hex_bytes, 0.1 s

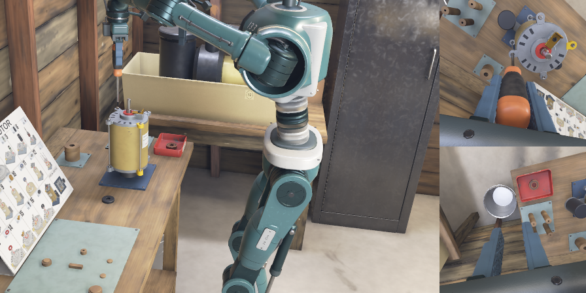R -91 537 1941, 1 100 1, -11 1 -99, 25. L -276 545 1701, 0 100 -1, 29 -1 -96, 29. Base. Camera 921, 3 43 90, 100 -7 0

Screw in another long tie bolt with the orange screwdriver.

800800800800800800C697FA80180A7F9811537FE5800800800
